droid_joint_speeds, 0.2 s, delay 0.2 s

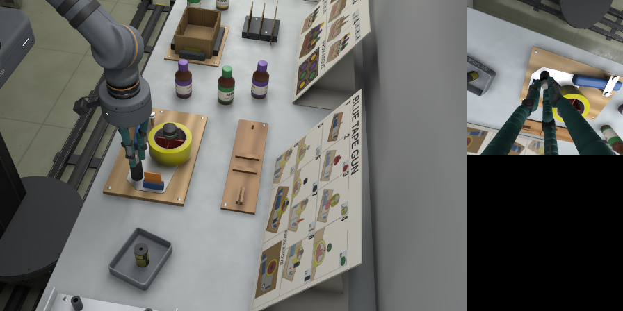R joints 46 -36 30 103 -14 54 -86, 532 -178 87, 1 0 -100, -87 49 -1, 17. Torso joints 746. Camera 816 -859 899, -6 67 -74, 99 15 6

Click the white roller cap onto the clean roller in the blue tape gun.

[0.00, 0.00, 0.07, 0.01, 0.03, -0.09, 0.02, 1.00, -0.001]
